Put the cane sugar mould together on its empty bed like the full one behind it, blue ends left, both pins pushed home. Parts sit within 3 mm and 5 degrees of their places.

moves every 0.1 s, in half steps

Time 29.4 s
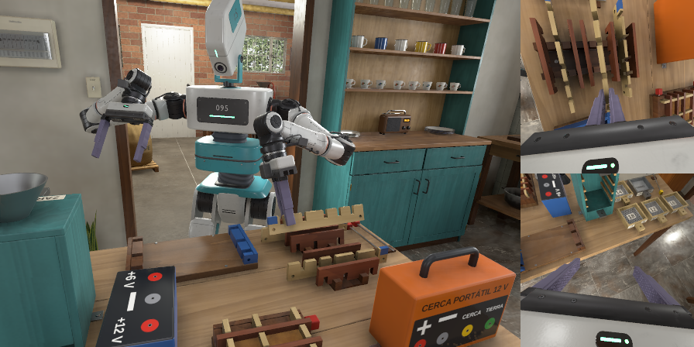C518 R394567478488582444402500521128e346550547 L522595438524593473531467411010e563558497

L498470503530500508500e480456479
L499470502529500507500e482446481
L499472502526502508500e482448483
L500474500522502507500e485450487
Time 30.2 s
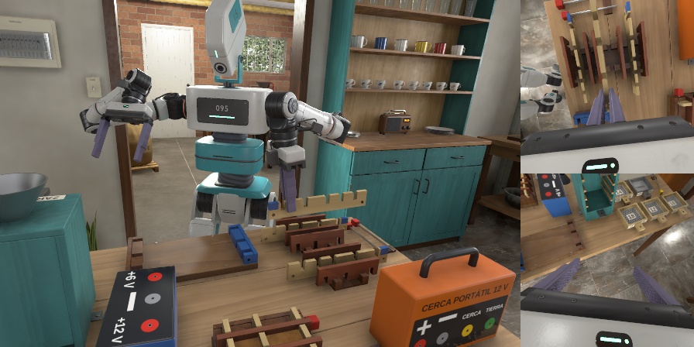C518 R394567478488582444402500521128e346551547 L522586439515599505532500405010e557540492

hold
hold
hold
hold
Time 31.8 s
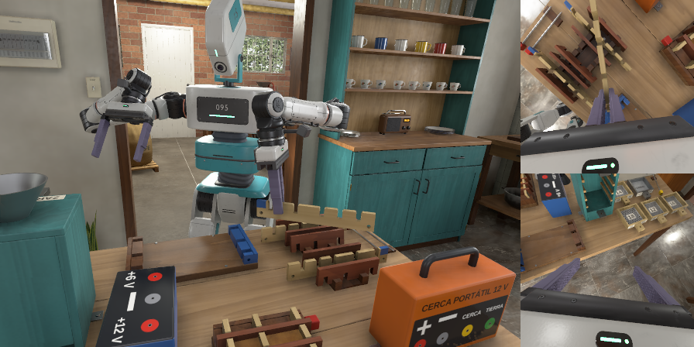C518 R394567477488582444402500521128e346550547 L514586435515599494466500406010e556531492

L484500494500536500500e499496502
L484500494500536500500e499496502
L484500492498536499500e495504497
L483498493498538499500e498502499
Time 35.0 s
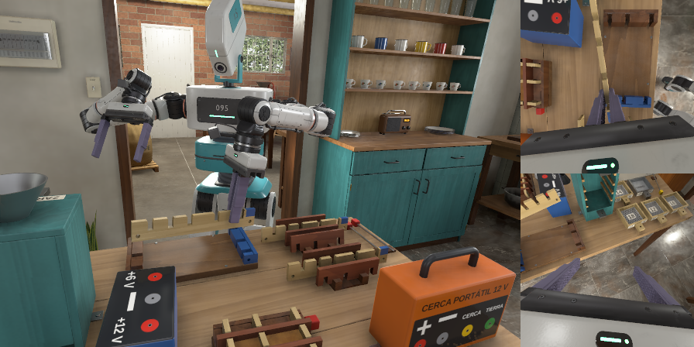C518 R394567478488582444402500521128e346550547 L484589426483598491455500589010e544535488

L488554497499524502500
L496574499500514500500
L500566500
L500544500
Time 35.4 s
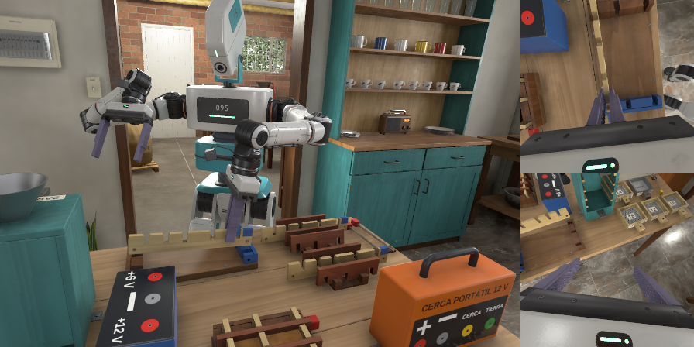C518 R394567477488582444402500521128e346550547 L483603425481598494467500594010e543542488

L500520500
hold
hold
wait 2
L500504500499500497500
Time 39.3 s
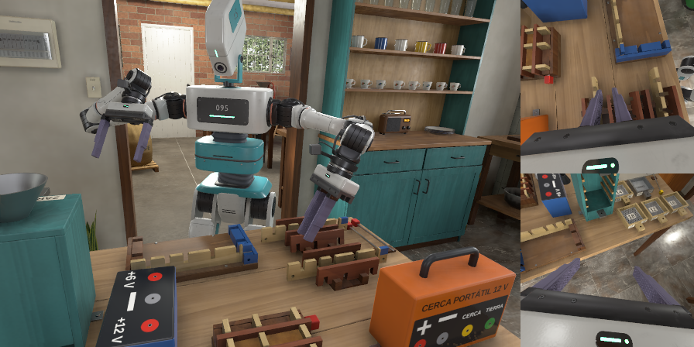C518 R394567478488582444402500521128e346550547 L533598426458590485467500595024e580545506

L597498500495498518500
L597498500493500517500
L589502500494500516500
L575512500496500514500
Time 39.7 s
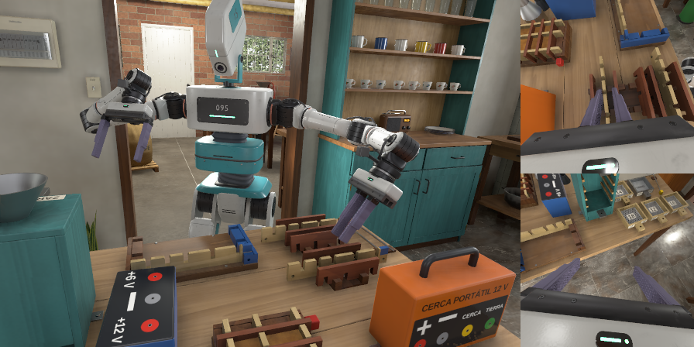C518 R394567478488582444402500521128e346550547 L553598426446582481467500594024e586546513

L553522500496500509500
L527530499499500504500
L510526499
L501512498500500500500
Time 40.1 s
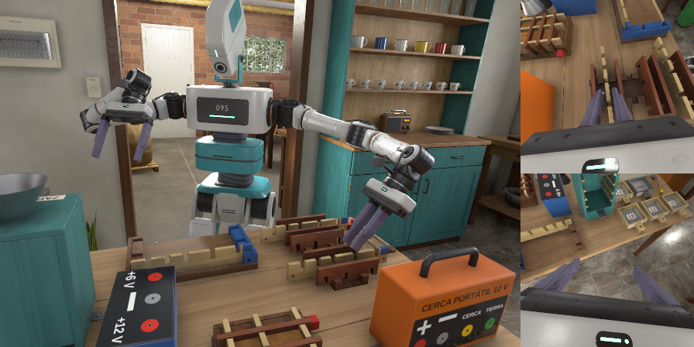C518 R394567477488582444402500521128e346550547 L559603425443580481467499594024e586549513

L500502500
hold
hold
hold
L492512497
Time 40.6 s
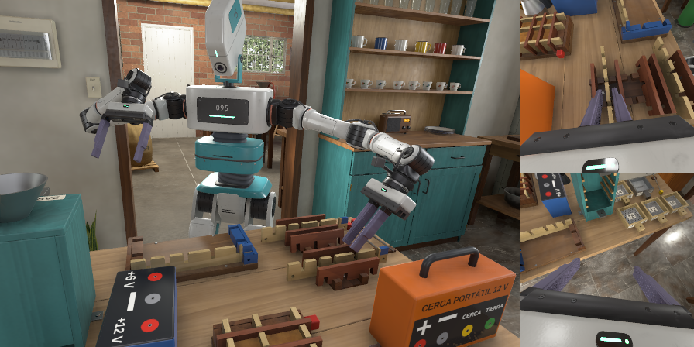C518 R394567478488582444402500521128e346550547 L559603425443580481467500594024e586549513

L482526495
L472536491
L471540490498500499500
L475536491e493506493
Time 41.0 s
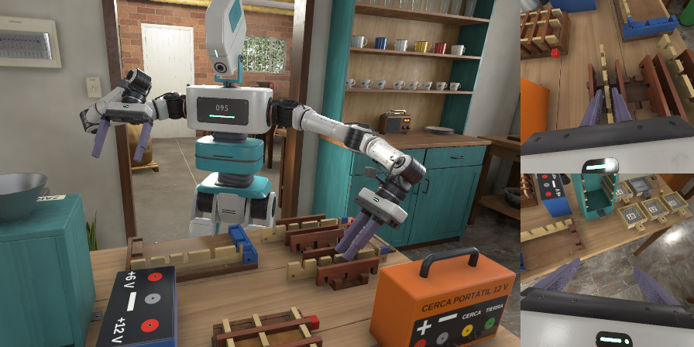C518 R394567478488582444402500521128e346550547 L554611424444580480467500594024e584552512

L483526493
L492512497
L497504501
hold
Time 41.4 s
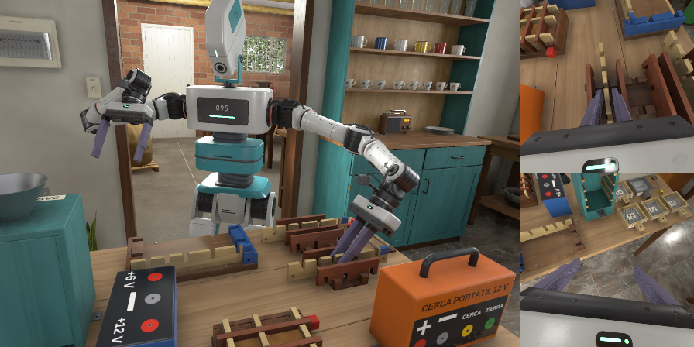C518 R394567478488582444402500521128e346550547 L551614423444580480467500594024e583552511

L500498500500500500477
hold
hold
hold
hold
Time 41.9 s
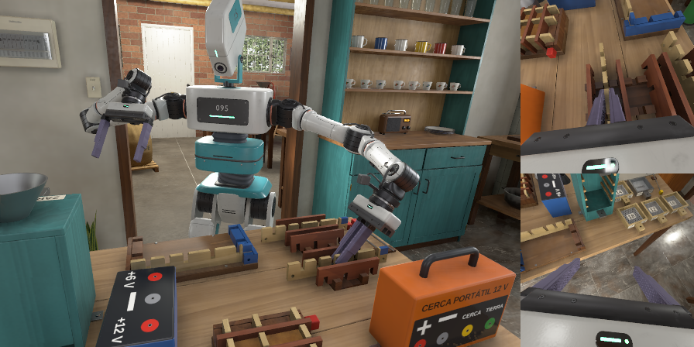C518 R394567478488582444402500521128e346550547 L551614423444580480467500594010e584552511

hold
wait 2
L500482500
L500460500
L500436500
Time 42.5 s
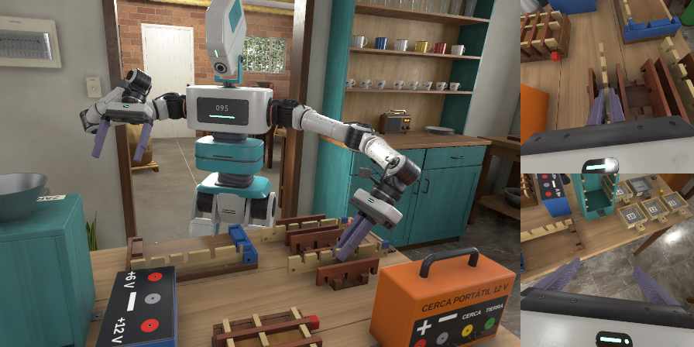C518 R394567478488582444402500521128e346550547 L551608423444580480467500594010e584551511

L494424501
L467430502
L436446505
L413470507
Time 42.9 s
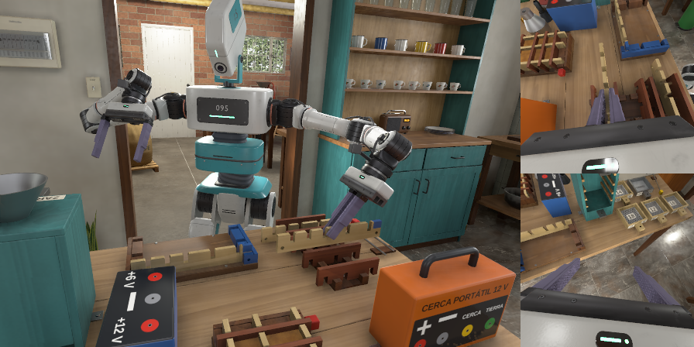C518 R394567478488582444402500521128e346550547 L542594424444581480467501594010e585546512

L402490506501500503500
L398500509499500504500
L398502509
L398500509
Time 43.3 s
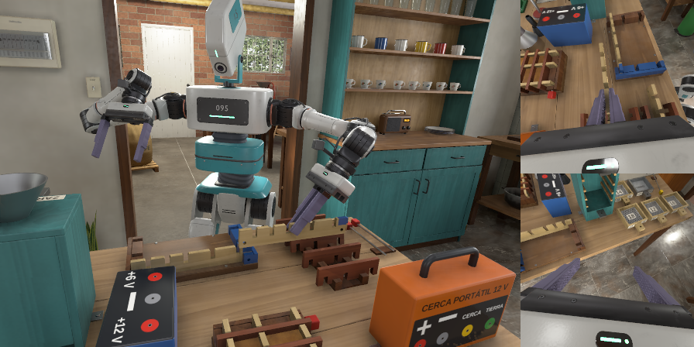C518 R394567478488582444402500521128e346550547 L519594425443580480467500594010e584547510

L395498509
L396498507499500502500
L398498509498500503500e470496473
L398498509e466498472
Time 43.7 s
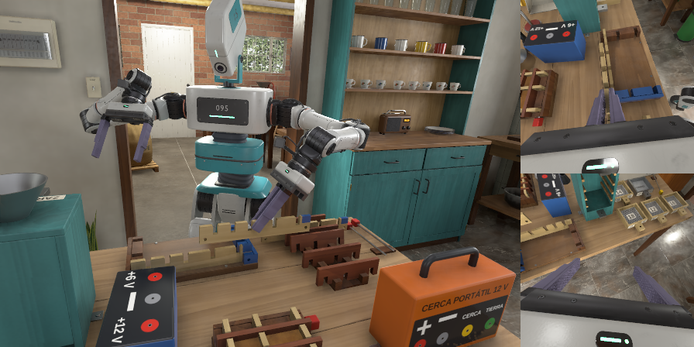C518 R394567478488582444402500521128e346550547 L496594427442579479467501594010e577547504

L398498509e458504469
L399500507501500503500e453504469
L399500507e447500467
L399500507499500502500
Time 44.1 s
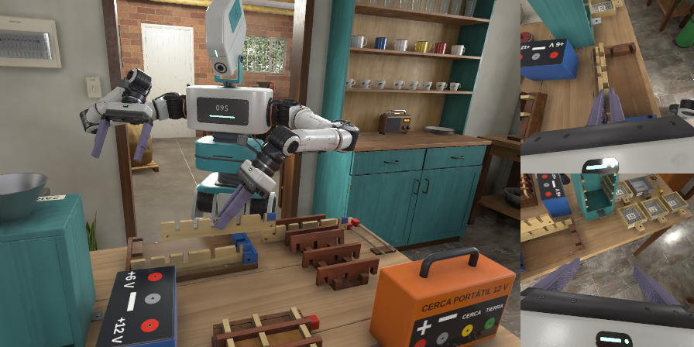C518 R394567478488582444402500521128e346550547 L473594429441578480467500594010e567548497

L401502508
L418518508499500502500
L441536506
L467540502
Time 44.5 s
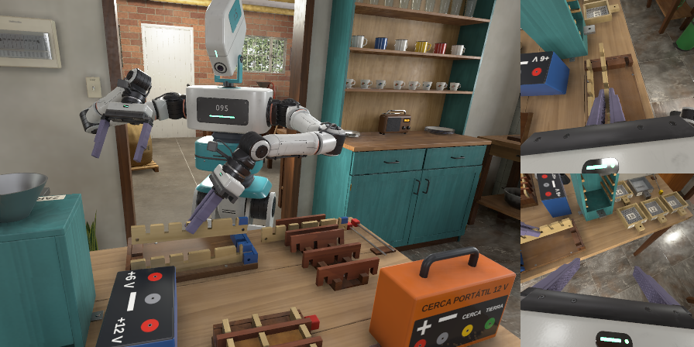C518 R394567478488582444402500521128e346550547 L456599430441578479467500594010e555550492

L490534501499500502500
L500520500
hold
hold
hold
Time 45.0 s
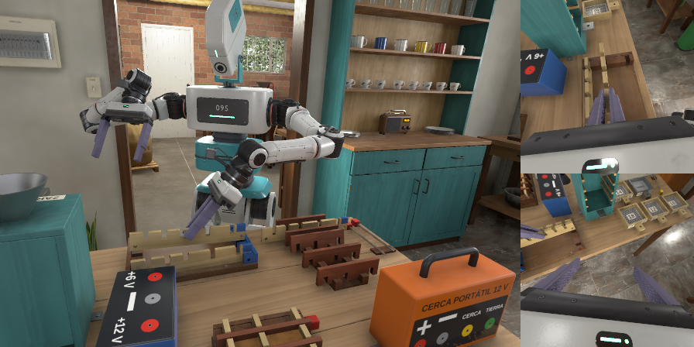C518 R394567478488582444402500521128e346550547 L456603430440577479467500594010e554552492

hold
L502506501
L502514501
L503516499
L503512499499500502500
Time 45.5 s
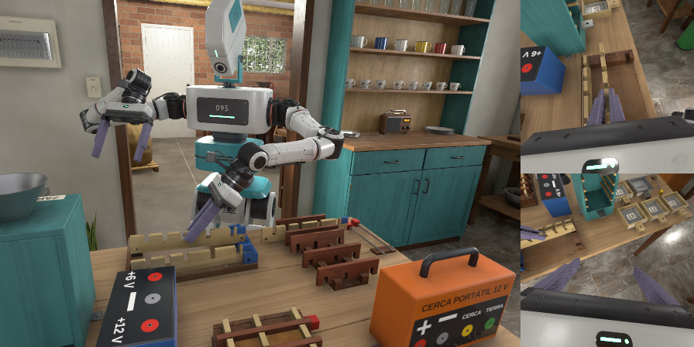C518 R394567478488582444402500521128e346550547 L456605430440577479467500594010e554553492

L504508501
L504506501501502498500
L504508501502502497500
L503512499502500494500
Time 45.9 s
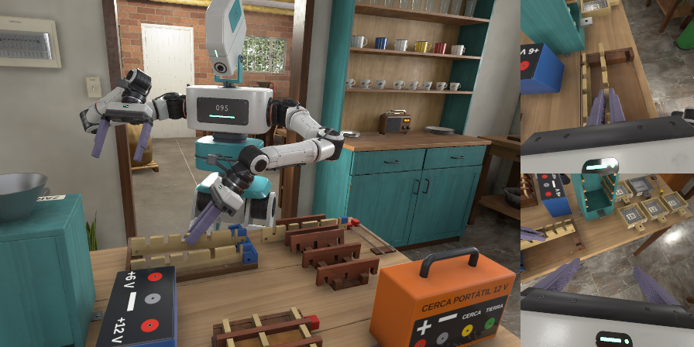C518 R394567478488582444402500521128e346550547 L456607430440578480467500594010e554554492

L500516500
L500520500501500496500
L500520500
L500518500
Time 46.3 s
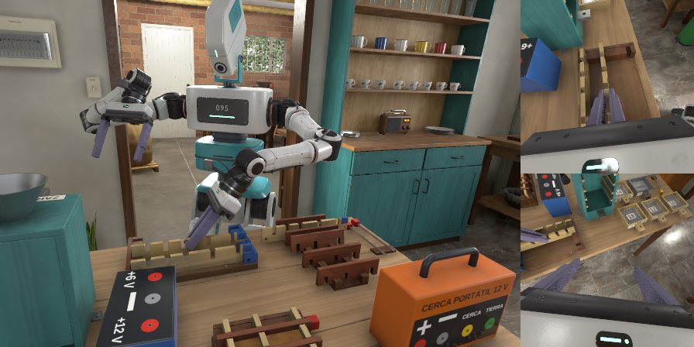C518 R394567478488582444402500521128e346550547 L456611430443580480467500594010e552554492

L500514500
hold
L501504498
hold
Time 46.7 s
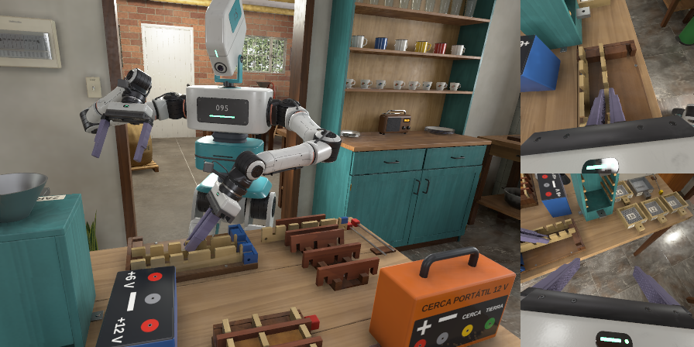C518 R394567478488582444402500521128e346550547 L456612430443580480467500594010e552555492

hold
L500500500
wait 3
L500500500500500500514
hold
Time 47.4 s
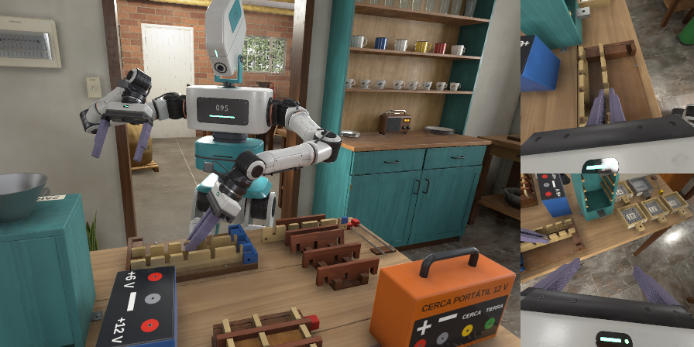C518 R394567478488582444402500521128e346550547 L456612430443580480467500594010e552555492

hold
hold
hold
hold
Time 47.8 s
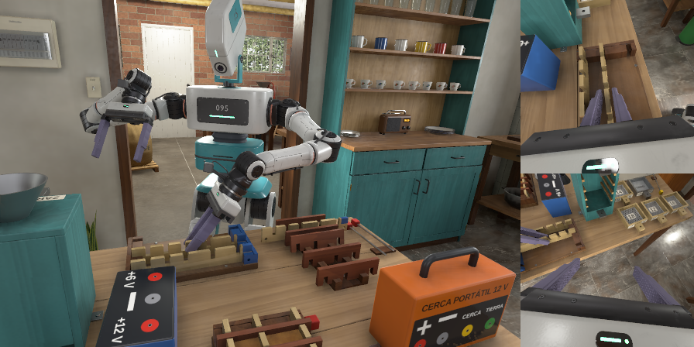C518 R394567478488582444402500521128e346550547 L456612430443580480467500594024e552555492

L503494499
L506480502
L516462506
L528442509
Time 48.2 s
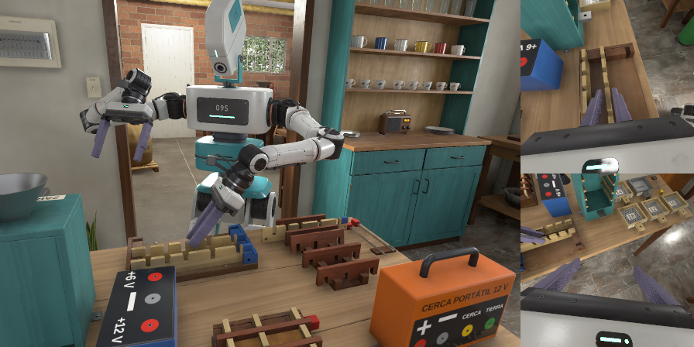C518 R394567477488582444402500521128e346550547 L459606431443580480467500594024e554553492

L542438516
L566456530501500498500
L585476538
L593490541501500498500
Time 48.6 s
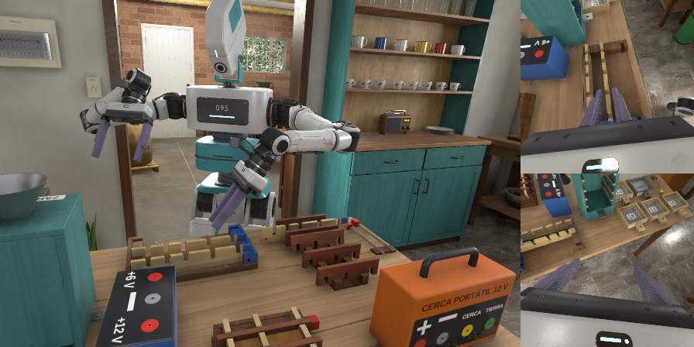C518 R394567478488582444402500521128e346550547 L475597438444580479467501594024e568549498

L594500544
L594500544504502498500
L594500544
L594500544502500497500
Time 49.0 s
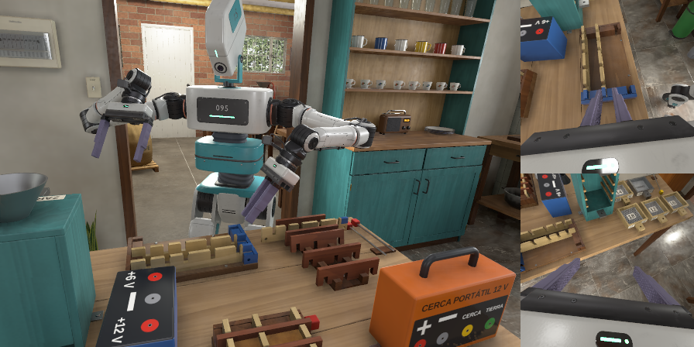C518 R394567477488582444402500521128e346550547 L496597448445581481467500594024e585547511

L595500542
L595500542
L595500542501502498500
L592500542502502497500
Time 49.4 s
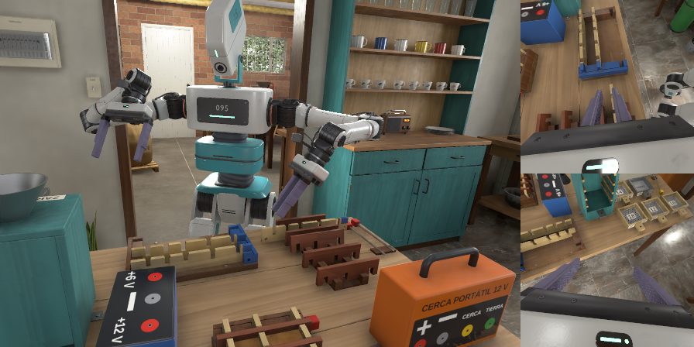C518 R394567478488582444402500521128e346550547 L517597457446582481467501594024e597544528

L592498542502500497500
L594500544
L590502539501500498500
L578512535502500497500
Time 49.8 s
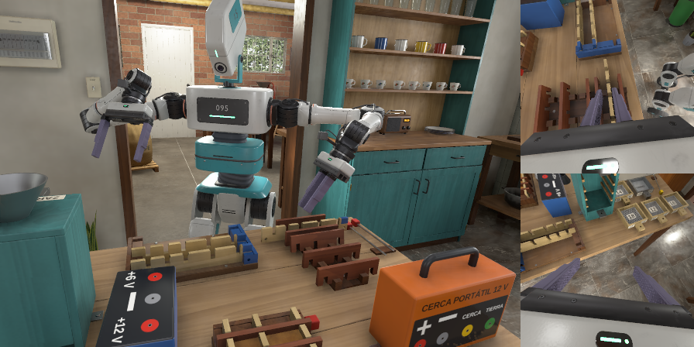C518 R394567478488582444402500521128e346550547 L537597466447583481467501594024e604538545

L559522527
L533530515
L514528504
hold
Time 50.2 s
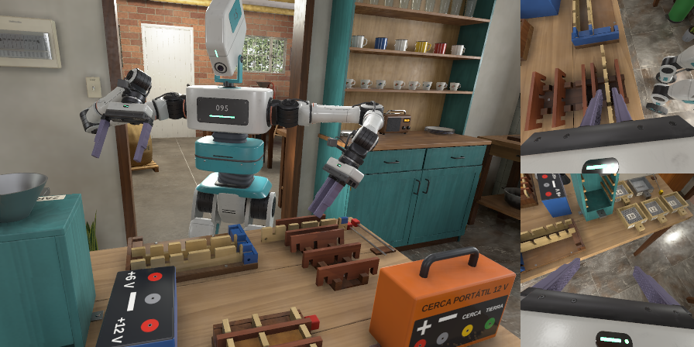C518 R394567478488582444402500521128e346550547 L544603469448583482467500594024e605536551

L500504500
hold
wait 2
L491512496
L483528493
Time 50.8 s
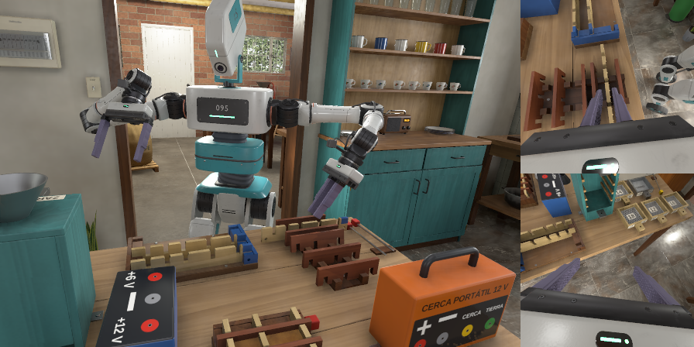C518 R394567478488582444402500521128e346550547 L543604469448583482467500594024e605536550

L477540492
L473544489
L477538492
L483526493
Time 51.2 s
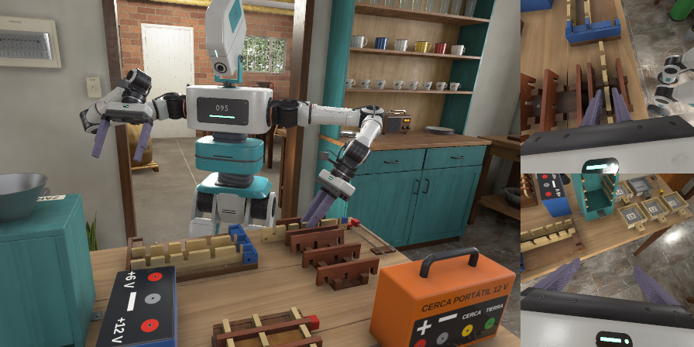C518 R394567478488582444402500521128e346550547 L537613467448584482467500594024e604539545

L492514497
L498504499
L500500500
L500500500500502500477
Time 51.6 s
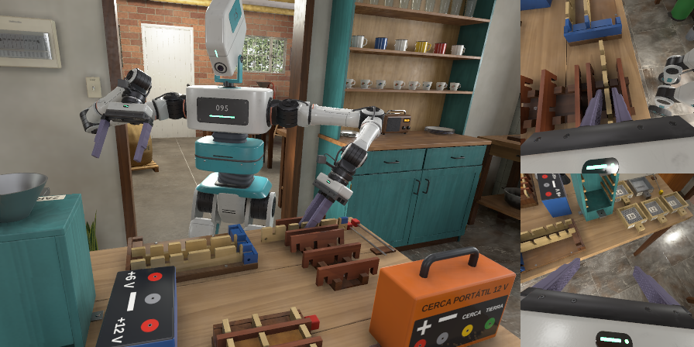C518 R394567478488582444402500521128e346550547 L536614466448584482467500594024e603540544

hold
hold
hold
hold
